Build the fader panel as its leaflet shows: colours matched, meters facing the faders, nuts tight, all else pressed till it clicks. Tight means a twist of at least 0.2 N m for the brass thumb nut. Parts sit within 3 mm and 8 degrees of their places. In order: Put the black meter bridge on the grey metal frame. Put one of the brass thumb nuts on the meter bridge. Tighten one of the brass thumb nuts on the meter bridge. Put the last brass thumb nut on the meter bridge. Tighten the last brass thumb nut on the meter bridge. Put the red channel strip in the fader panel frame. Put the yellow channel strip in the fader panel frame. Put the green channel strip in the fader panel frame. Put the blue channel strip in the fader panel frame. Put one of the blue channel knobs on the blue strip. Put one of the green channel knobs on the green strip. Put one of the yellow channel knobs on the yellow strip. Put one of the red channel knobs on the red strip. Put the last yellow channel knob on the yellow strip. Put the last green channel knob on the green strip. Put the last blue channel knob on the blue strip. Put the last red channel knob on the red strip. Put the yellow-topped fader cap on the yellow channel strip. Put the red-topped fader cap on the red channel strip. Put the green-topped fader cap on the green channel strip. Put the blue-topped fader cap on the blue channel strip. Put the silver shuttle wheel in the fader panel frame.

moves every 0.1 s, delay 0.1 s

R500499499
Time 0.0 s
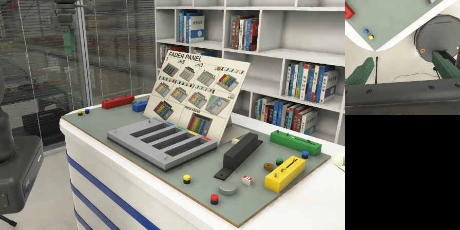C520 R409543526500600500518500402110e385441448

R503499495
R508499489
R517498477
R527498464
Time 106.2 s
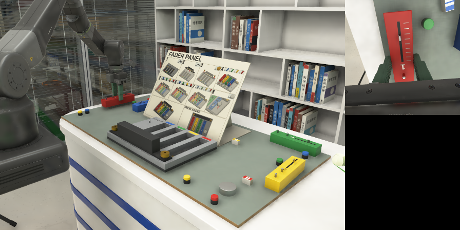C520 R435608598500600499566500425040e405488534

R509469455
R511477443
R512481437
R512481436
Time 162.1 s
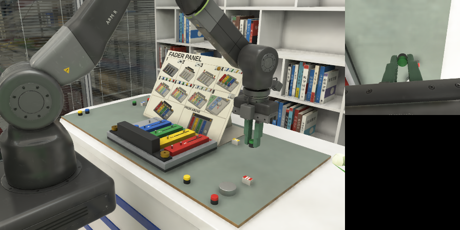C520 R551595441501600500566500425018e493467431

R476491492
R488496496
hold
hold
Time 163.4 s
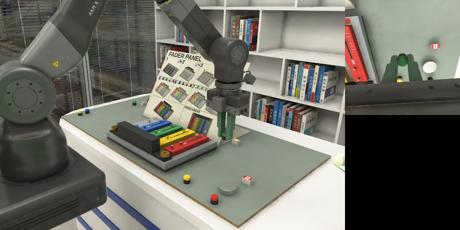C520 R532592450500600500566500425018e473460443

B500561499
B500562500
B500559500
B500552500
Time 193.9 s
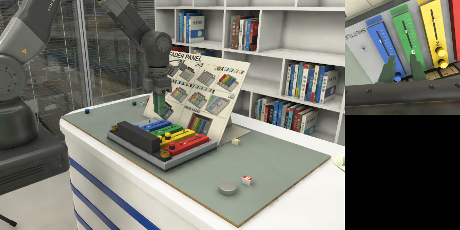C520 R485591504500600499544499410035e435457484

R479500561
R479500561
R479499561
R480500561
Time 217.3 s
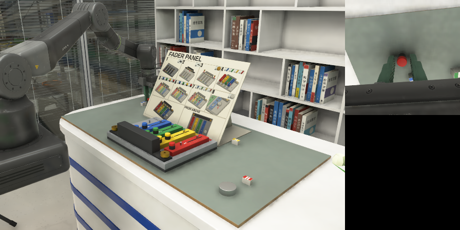C520 R471615608500600500566500425019e426513540

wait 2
R499498499
R499491499
R499482498
R498470493
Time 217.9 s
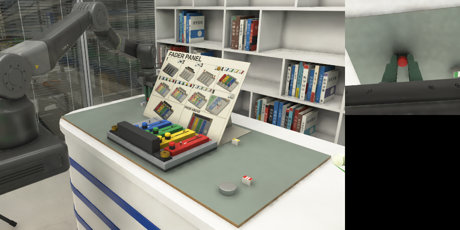C520 R471613608500600500566500425018e425511539

R495464484
R490468468
R485479453
R483488442
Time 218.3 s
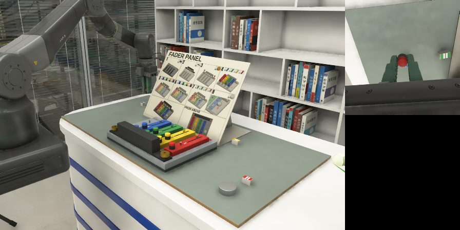C520 R469601601500600500566500425018e423497534

R484494437
R491497435
R499497435
R508497435
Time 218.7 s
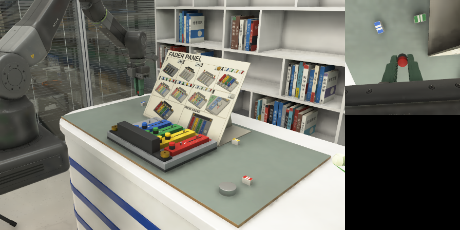C520 R463598575500600500566500425018e421477520

R516497436
R521496438
R524496439
R526496439
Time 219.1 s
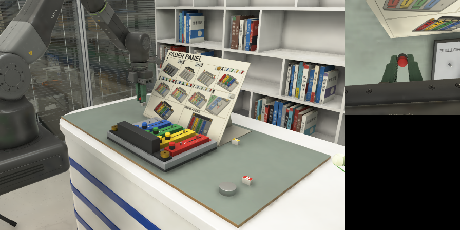C520 R470597544500600500566500425018e427465504

R526497440
R525496440
R525496440
R526496440
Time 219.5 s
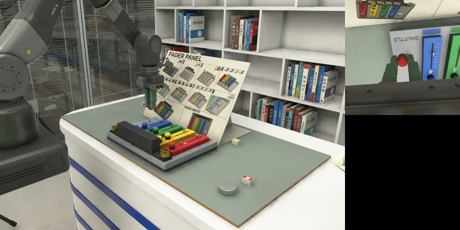C520 R480596522500600500566500425018e433462494

R526497440
R525497440
R525496440
R526496440
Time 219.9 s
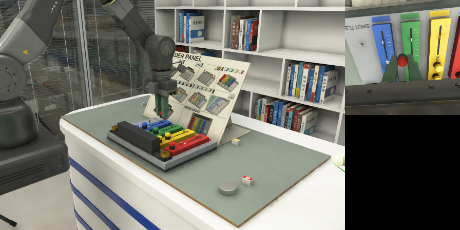C520 R491594495500600500566500425018e441459481

R526497441
R523503446
R519509455
R511514473
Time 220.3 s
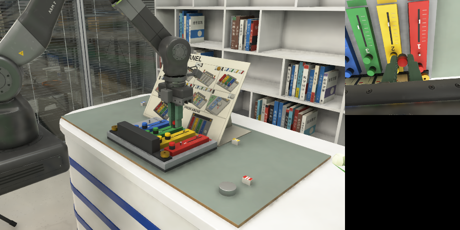C520 R502594470500600501566501425018e448460467

R505515491
R500510500
hold
hold
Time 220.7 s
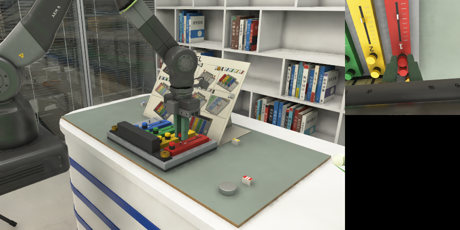C520 R505600463500600500566500425018e454464465

hold
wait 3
R498500501
hold
hold
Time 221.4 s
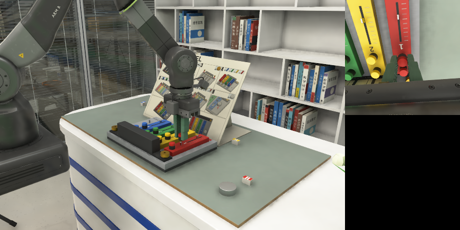C520 R505600464500600500566500425018e454464465

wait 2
R499501500
R499503500
R499504499
R498504499
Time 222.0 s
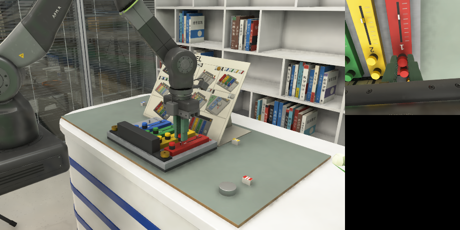C520 R505601464500600500566500425018e455464465

R498504500
R499505500
R499505500
R499505500
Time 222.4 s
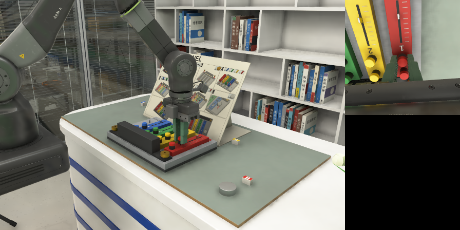C520 R505603464500600500566500425018e456465466

R499504500
R499503500
hold
hold
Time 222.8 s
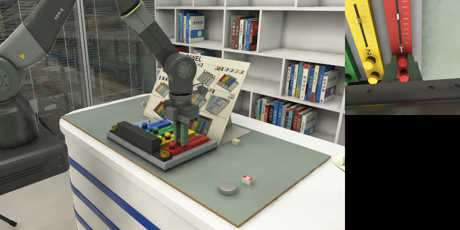C520 R505604463500600500566500425018e457466466

R499501501
R499500501500500500515
R499500501500500500508
hold
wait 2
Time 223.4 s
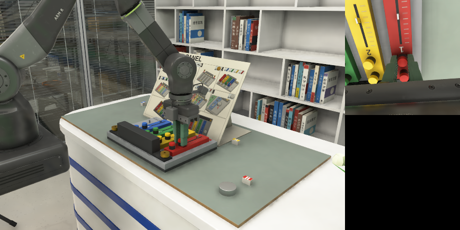C520 R505604463500600499565499424019e457466466

R499499500
R499497499
R499491499
R500484499500501500500
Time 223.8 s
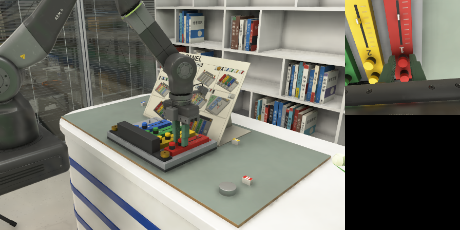C520 R505604464500600500566500425026e457466466

R504473496500505501500
R511466491499511503500
R524476484497523506500
R536490483496535508504
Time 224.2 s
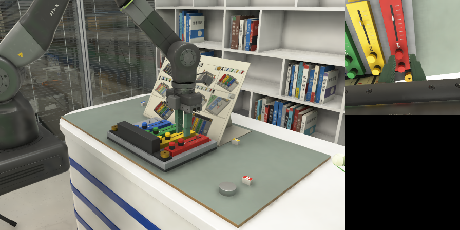C520 R509592461497600499556501417026e454462462

R541499497496541510500
R541500517497542511500
R540499532499541511500
R540499539501541510500
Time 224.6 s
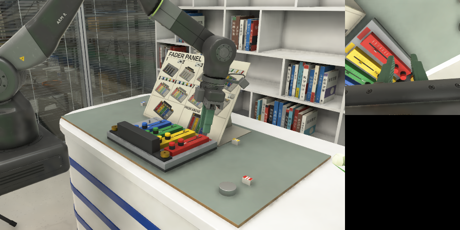C520 R527591463481598500498500400030e468477463

R540499541503541510500
R540500541505541509500
R537509538506537507500
R531520532506530506500
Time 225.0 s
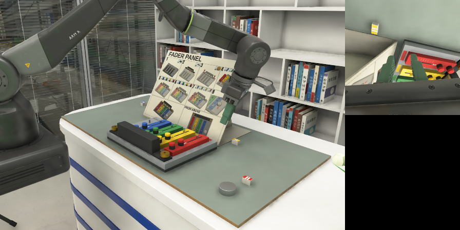C520 R543591478472595517447499415030e477490465

R520530521504520503500
R510534510503511501500
R503528504
R500520500
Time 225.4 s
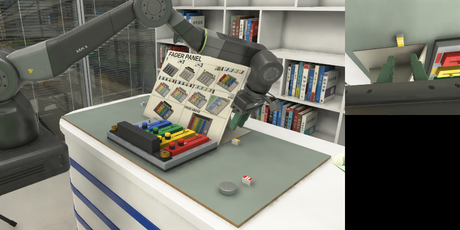C520 R552603488473591531423499437030e485506466

R500509500
R499502500
hold
hold
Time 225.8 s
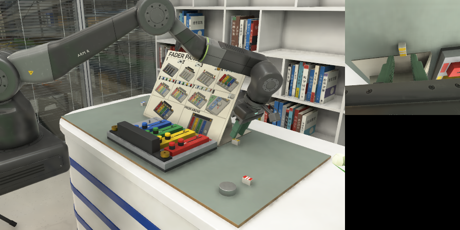C520 R553609488474591532422500437030e486509466

R498505501500499499500
R498511501
R498514500499499500500
R498512500
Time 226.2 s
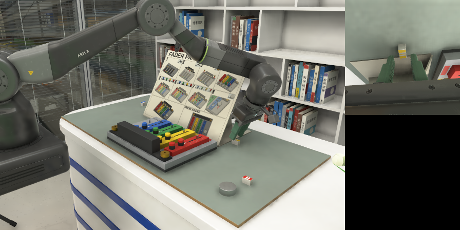C520 R553611488474591531423500436030e486511467

R498507500
R499501500500500499470
hold
hold
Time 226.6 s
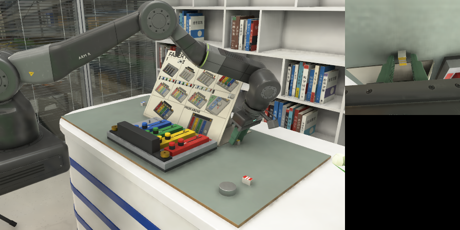C520 R552615488474592531423500436030e487513467

hold
hold
hold
R499497500
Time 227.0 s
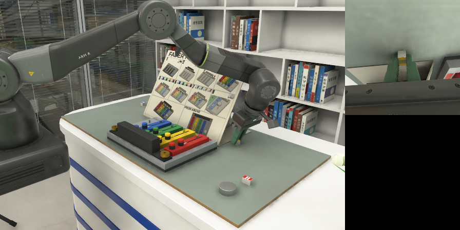C520 R553615488474592531423500436013e487513467

R499491500
R499483500
R498472499500499500500
R497464499
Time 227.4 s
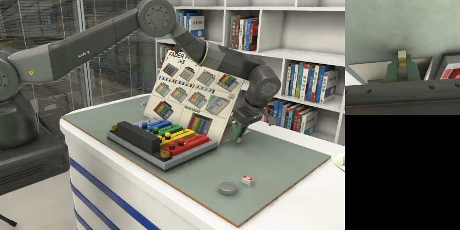C520 R553611488475592531423500436013e486510467

R495458496500496500500
R489457491500490501500
R477463480500478501500
R465473472500467500500
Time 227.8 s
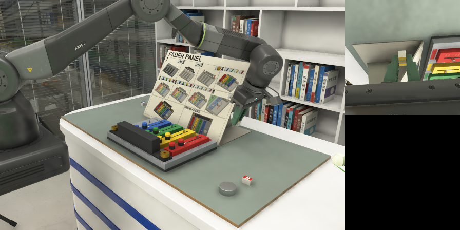C520 R550594486472592529428500430013e482500466

R457485471500459500500
R453494477500454501500
R452499493499452501500
R452500509499452500500
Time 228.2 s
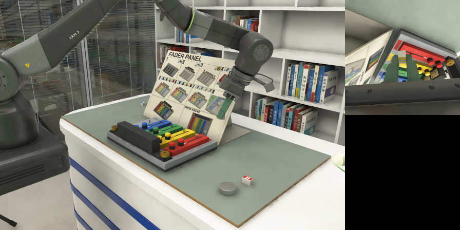C520 R534587475461592510478501402013e475487466

R453500522499451500500
R456503528499454500500
R466516525499465500500
R477528516500477500500
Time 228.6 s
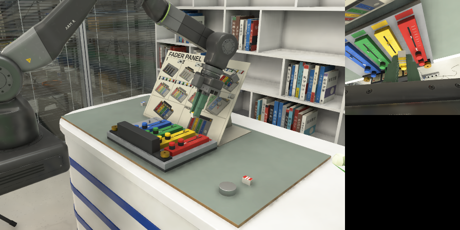C520 R514588482465592481547500412013e463477479

R489528508500488501500
R496519503
R499510500
hold
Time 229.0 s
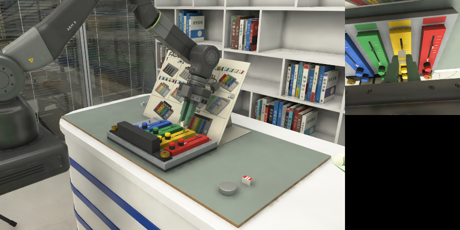C520 R508598487469591473566500425013e462480486

hold
hold
R498500500
R497501499
R497503499500500499500
